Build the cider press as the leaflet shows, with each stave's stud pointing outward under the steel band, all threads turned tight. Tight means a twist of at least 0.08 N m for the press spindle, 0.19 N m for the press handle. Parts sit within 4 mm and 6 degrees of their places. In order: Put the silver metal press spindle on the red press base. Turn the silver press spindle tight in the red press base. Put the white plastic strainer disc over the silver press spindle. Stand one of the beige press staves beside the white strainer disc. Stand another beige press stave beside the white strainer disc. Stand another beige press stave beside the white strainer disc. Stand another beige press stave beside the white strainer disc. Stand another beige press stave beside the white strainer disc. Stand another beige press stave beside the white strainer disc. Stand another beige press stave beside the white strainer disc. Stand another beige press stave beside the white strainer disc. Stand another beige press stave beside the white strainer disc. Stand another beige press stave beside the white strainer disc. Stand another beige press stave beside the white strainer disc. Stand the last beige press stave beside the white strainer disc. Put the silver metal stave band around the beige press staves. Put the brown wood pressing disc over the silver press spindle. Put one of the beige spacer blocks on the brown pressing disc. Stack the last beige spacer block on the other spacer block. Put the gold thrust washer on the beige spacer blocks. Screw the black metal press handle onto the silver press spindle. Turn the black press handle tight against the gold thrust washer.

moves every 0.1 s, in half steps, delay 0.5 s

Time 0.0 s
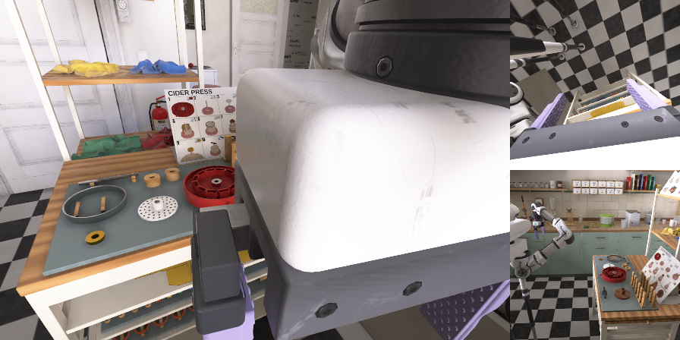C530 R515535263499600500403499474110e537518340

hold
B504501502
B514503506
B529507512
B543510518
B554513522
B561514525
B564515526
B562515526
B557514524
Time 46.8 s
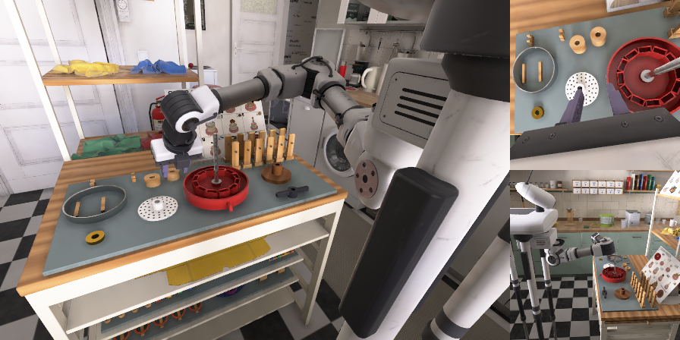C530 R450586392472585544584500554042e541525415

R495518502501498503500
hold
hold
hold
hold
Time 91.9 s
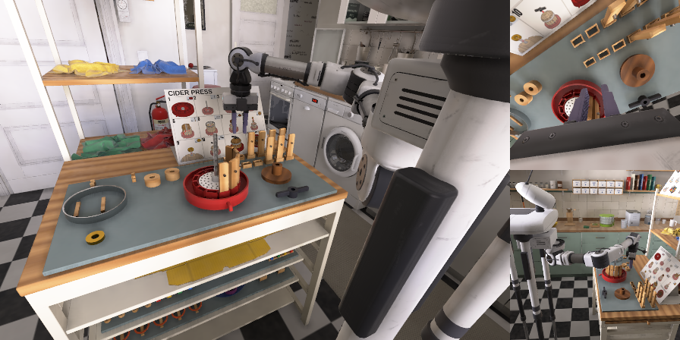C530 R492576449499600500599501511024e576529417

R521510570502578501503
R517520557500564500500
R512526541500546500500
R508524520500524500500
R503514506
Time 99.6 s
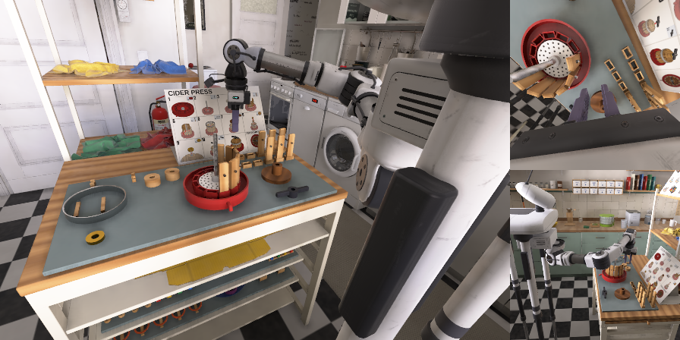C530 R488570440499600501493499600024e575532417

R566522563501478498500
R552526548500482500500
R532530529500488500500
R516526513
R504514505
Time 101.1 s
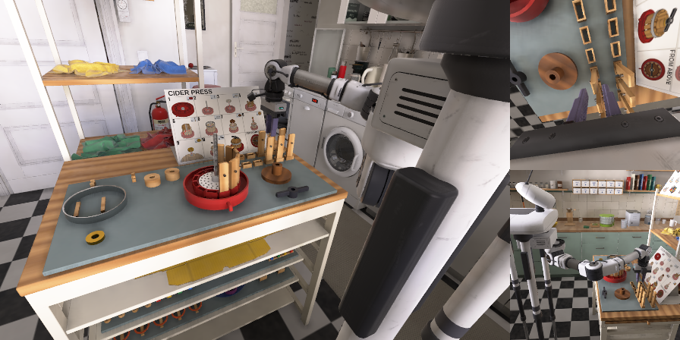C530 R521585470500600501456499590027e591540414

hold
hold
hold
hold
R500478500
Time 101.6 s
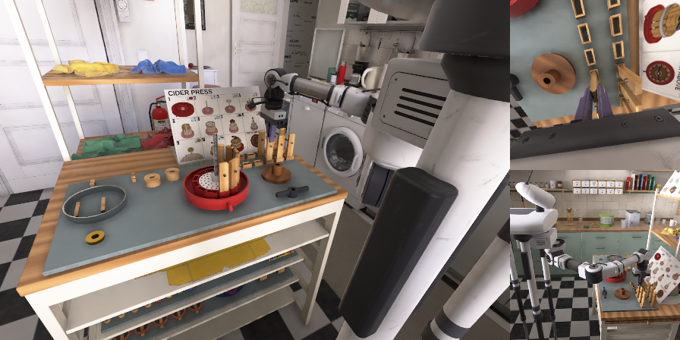C530 R521591470499600501455498589010e592544414

R498448499
R493414496500502500500
R490398490498504499500
R476392481500506500500e478422495
R464396470500508500500e475420491
R451406456500510500500
R441418446500512500500
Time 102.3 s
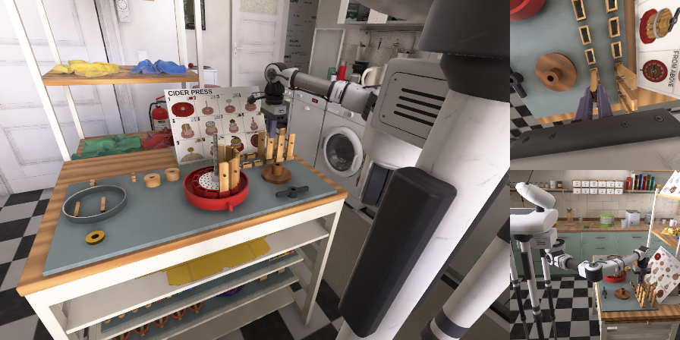C530 R521584470499600502455498589010e592541414

R431436438500516500500
R427446434498518499500
R425452428498518499500
R428454423500518500500
R432456419500518500500
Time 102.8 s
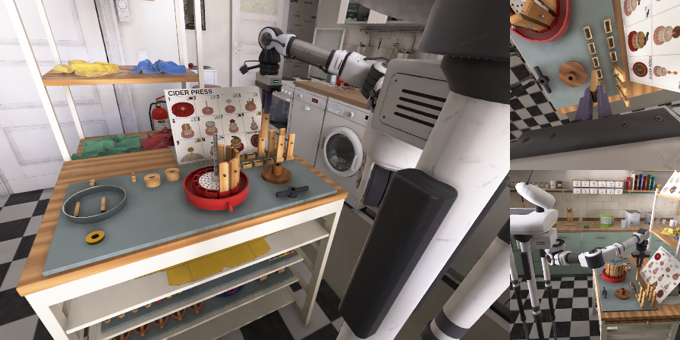C530 R512559462499600501461498592010e586525413

R437454414499518502500
R444454409499518502500e465474493
R453456405499518502500e468474492
R461460400500518500500e474472489
R467468396500518500500
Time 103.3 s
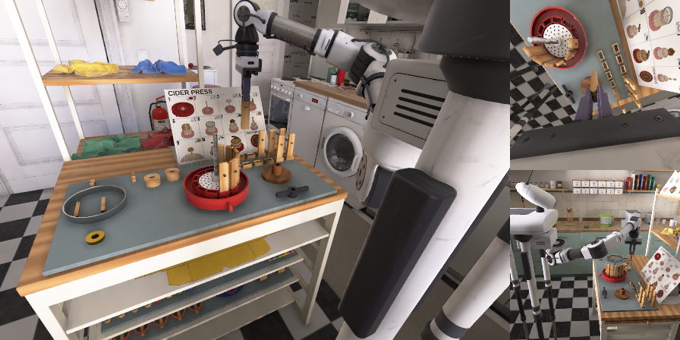C530 R494546444500600502476498597010e575515412

R468492394498518499500
R470520398497518501500
R475556414497514501500e486514509
R481582433500512500500e489530517
R488602455
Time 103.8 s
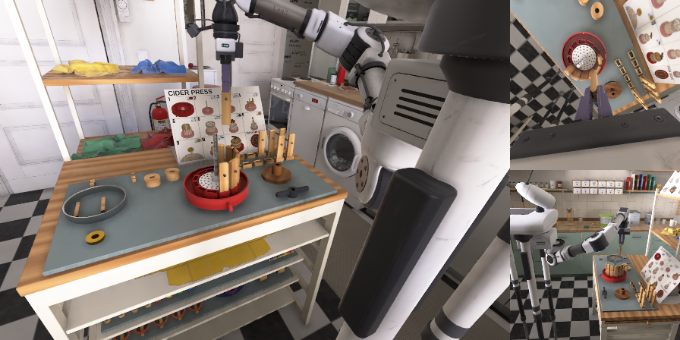C530 R481535420499600502492498600010e567508410

R493610471500504500500
R495612484
R498606492499502502500
R500588496
R501564498
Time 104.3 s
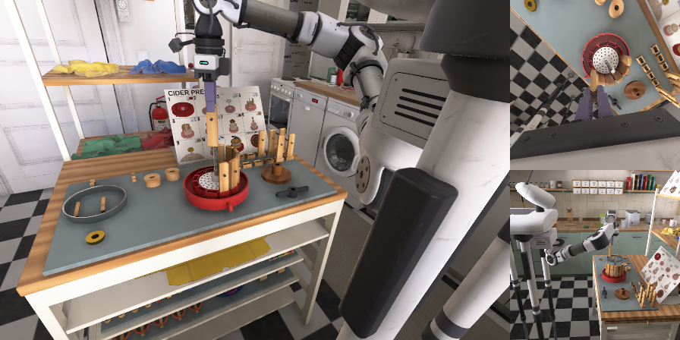C530 R475547399500600501505499600010e563507410

R500536500
R500518500
hold
hold
hold
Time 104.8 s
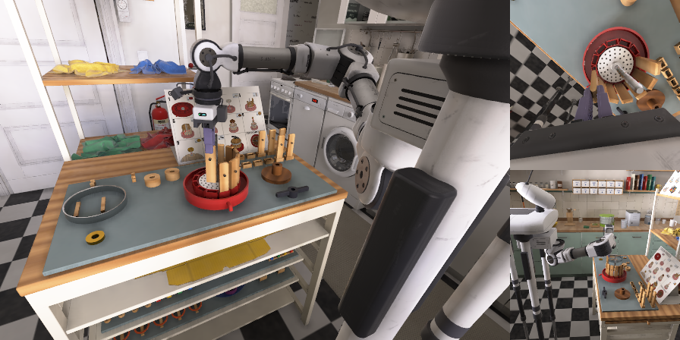C530 R474571396500600501506499600010e562517414

hold
R500510500
R500522500
R500530500
R500528500
R499528497
R499526497500498500511
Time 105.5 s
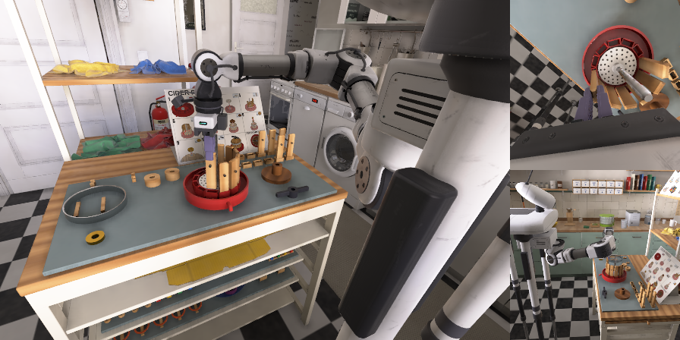C530 R474576396499600501506499600010e562519415

R500516500
R500506500
hold
hold
hold
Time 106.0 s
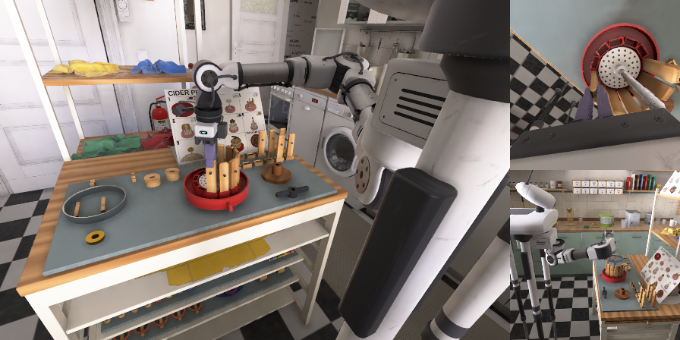C530 R474582396499600501506499600010e562522416

hold
hold
R502474501
R506446506
R523424521500496500500
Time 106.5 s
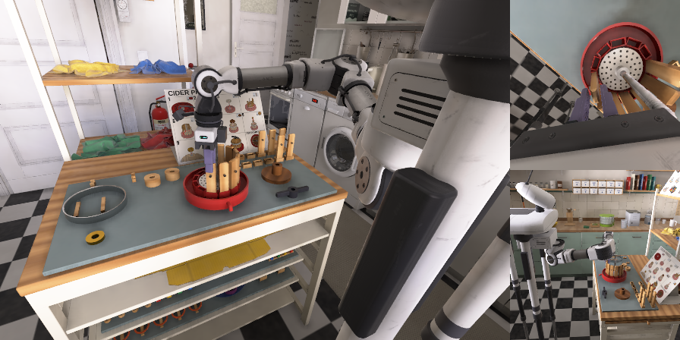C530 R474584395499600501506499600021e562523416

R546424538500492500500
R568450559500488500500
R583482569500486500503
R589504575500484500500
R588512577500484500500
R587514580501484498500
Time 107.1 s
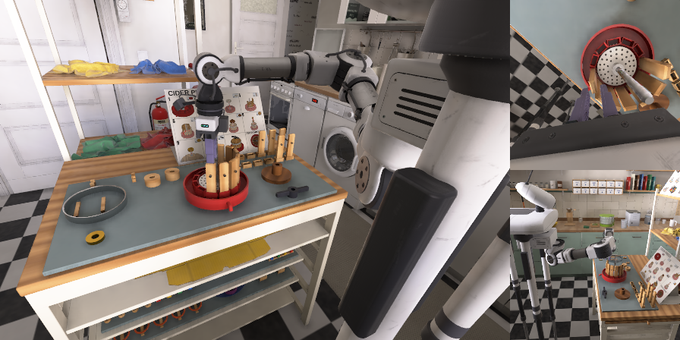C530 R476575397499600501505499600021e564519415

R580516583501484498500
R570516594501484498500
R558516599500482500500
R545516608500482500500
R531516612500482500500
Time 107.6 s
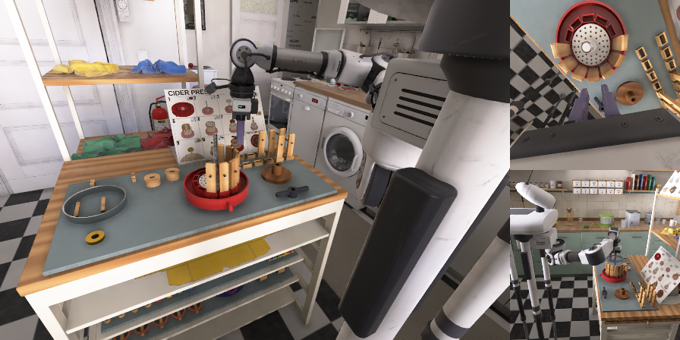C530 R496570414499600501492499600024e586522412

R516516615501484498500
R503516617501484498503
R494516617501484498500
R492516618503484499500
R489514614503484499500
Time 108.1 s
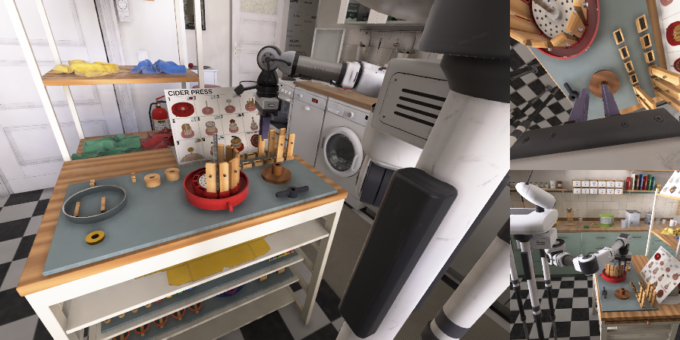C530 R513574437499600501478499597024e598529409

R490514608503486499500
R492522584503488499500
R493528555502492501500
R495522527
R496512512
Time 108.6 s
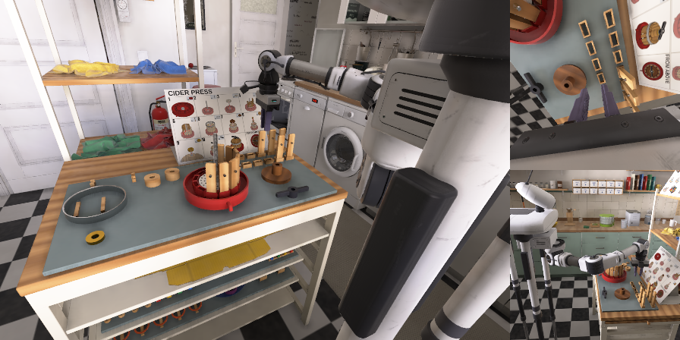C530 R515577464499600500465500594024e587533415

hold
hold
R498500499
hold
hold
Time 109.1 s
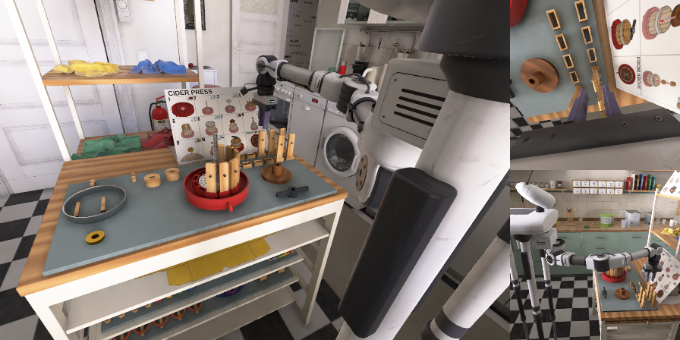C530 R513583485499600500456500590027e573536418

R500516500
R500532500501498498500
R501540498
R501532498500500500473
R500520500
R500510500
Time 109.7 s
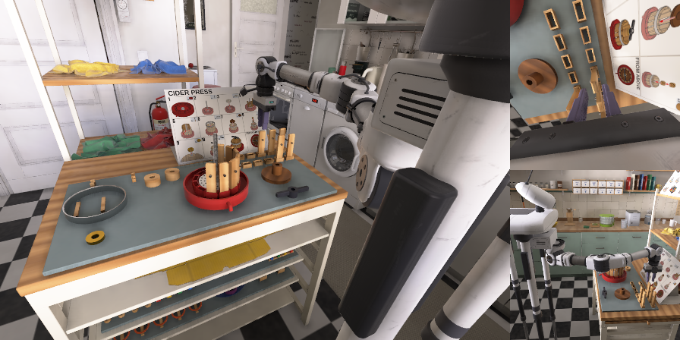C530 R513583486499600501456499590027e573536418

hold
R500502500
hold
hold
hold
